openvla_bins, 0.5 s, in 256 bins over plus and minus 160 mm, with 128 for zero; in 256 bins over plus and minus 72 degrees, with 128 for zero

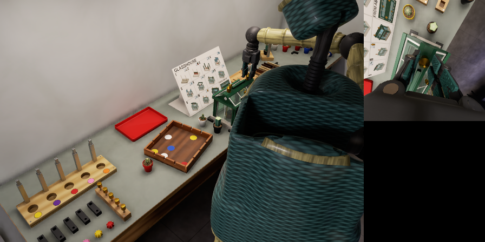R 373 -263 1757, 1 78 63, 79 38 -48, 30. Base. Camera 1134, 0 -79 -62

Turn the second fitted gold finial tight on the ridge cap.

128 129 128 127 50 65 68 128 128 128
